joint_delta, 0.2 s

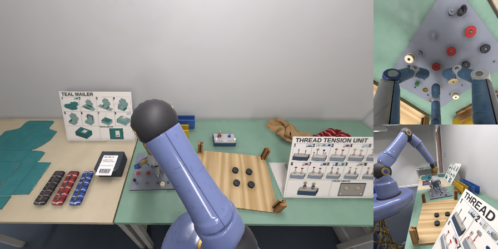R joints -29 40 -16 108 18 35 8, 485 125 55, -1 -1 -100, 99 -11 -1, 29, tips 0 -22 133, 19 11 132, -19 11 132. Torso joints 580. Base. Camera 18 126 789, 69 -22 -69, -31 -95 0

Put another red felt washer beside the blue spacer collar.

R501502504503503493499501t500500500i500500500m500500500
